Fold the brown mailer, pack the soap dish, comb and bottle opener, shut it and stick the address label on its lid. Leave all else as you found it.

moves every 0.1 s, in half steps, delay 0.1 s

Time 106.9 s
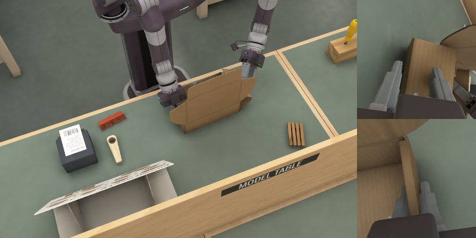C558 R482841455524582447409500458013e456728500 L544828486475556421437429470040e557727535

L451490477515500471500
L454496480515500470500
L463506484515500470500
L473512488516500468500
L484516493517500466500
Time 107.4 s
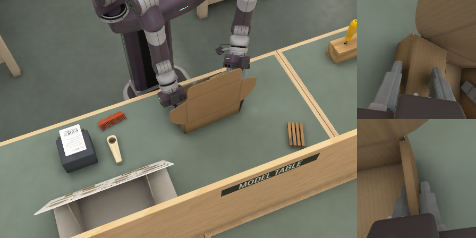C558 R482841455524582447409500458013e456728500 L533827481491569429421451463040e538718525

L490520498520500465500
L494522499521500463500
L498524499519500462500
L504528502519500462500
L511530505516500468500
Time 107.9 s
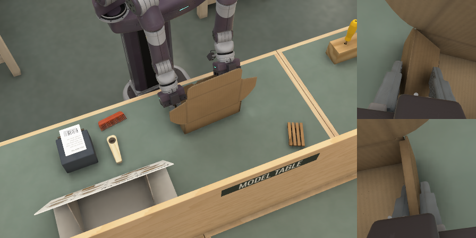C558 R482841455525581447409500458013e456728500 L530832480516579440410486458040e521718518

L514534508514500473500
R498510499495502498500 L514528508511500481500
hold
L505506504502498496500
hold
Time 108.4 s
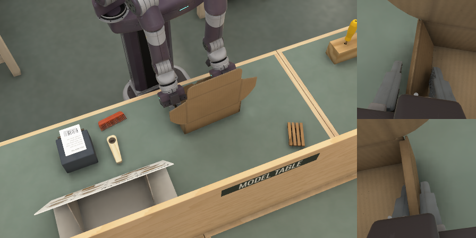C558 R482841455525581447409500458013e456728500 L533838481532579448410509458041e514724514

hold
hold
hold
hold
L505498502500500500460
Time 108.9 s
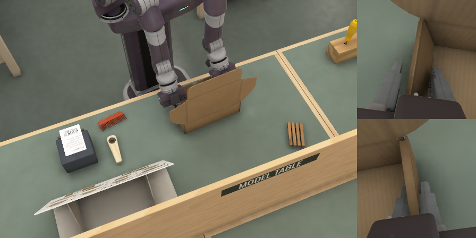C558 R482841455525581447409500458013e456728500 L533839481533579448410509457041e514724514

L507496503
hold
L502498501
hold
hold
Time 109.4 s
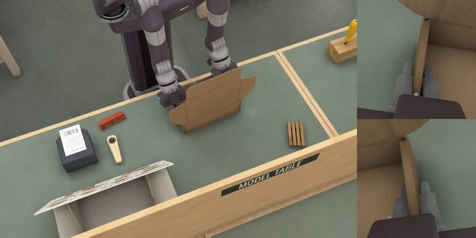C558 R482841455525581448409501458013e456728499 L534838481530580448409507458015e516723515

hold
hold
hold
hold
hold
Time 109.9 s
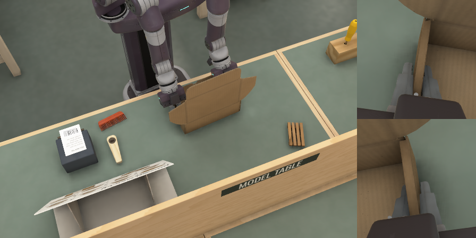C558 R482841455525581448409501458013e456728500 L534838481530580448409507458014e516723515

hold
hold
L502502501502498495506
L505504502
L505508502
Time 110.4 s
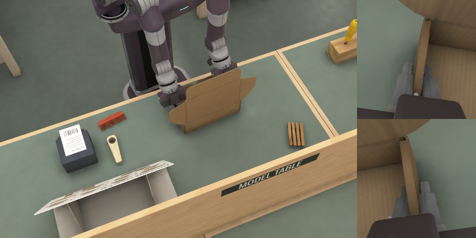C558 R482841455525581447409501458013e456728500 L534838481531580448410508458014e516723514

L504512502
L503514503502498496506
L501518503
L501522503
L502524501502498496506
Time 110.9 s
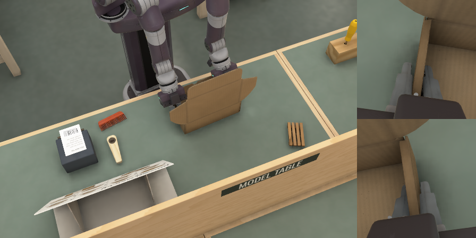C558 R482841455525581447409500458013e456728500 L534840481531580448410508458016e516725514

L502526501
L502526501
hold
hold
hold
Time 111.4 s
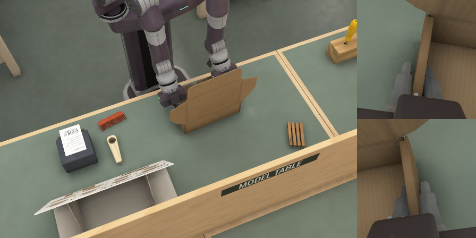C558 R482841455525581447409500458013e457728499 L534841482531581450410508457017e516726514

R498510499495502498540 L503520499496502494540
R498510499495502498540 L503520499496502494540
R498510499495502498540 L503520499495500496540
R497510501495502498540 L503518499495500496540
R497510501495500498530
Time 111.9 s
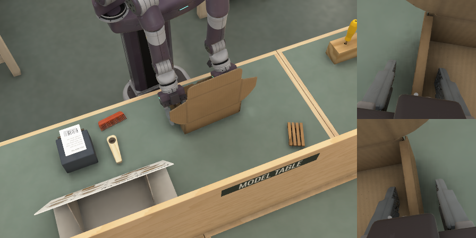C558 R482841455524581447409500458064e457728500 L534842482531581451410509458064e516726514

hold
R496504500 L503510499
R493466506 L501478503
R491422511495502496500 L499438508
R486392516496506494500 L495404511
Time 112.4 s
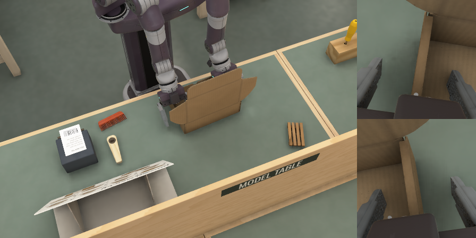C558 R481839455524581447409500458094e456726501 L534841482531582451410509458094e516724514

R474396526502516495500 L498400519496500498500
R444418543510542491500 L532418527502500505500
R413444558519570486500 L572438536508502512500
R396472572523584486500 L598460545514504513500
R394496582525588489500 L608476547519504511500
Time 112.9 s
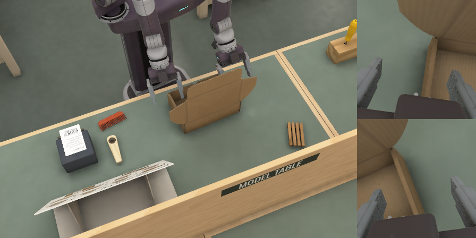C558 R470817465515583446401509486094e447703513 L540819488528583451409507459094e521703528

R394528587523590497500 L613498545528508506500
R405550583523584503500 L609514541536512503500
R432548560515562505500 L579518528530510502500
R460532537508538506500 L549512517519506502500
R472522525504526506500 L532508512513504501500
